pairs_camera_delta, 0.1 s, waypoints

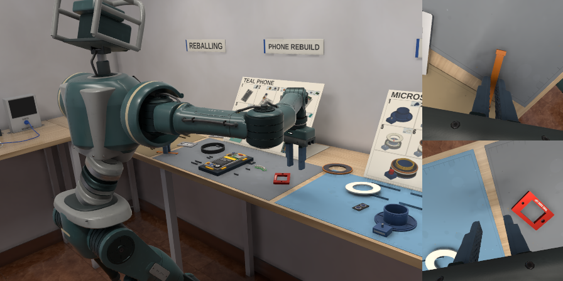R 262 72 1245, 7 95 31, -65 -19 74, 34. L -186 40 1693, 8 95 31, -42 31 -85, 9. Base. Camera 1380, -8 -95 -31

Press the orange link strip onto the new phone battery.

R: position x=+0 y=+0 z=+0 rotation rx=-0.3 ry=-0.4 rz=-0.4 | L: position x=+0 y=+1 z=+0 grip=+10 | base forward=+0 left=+0 turn_left=+0.0
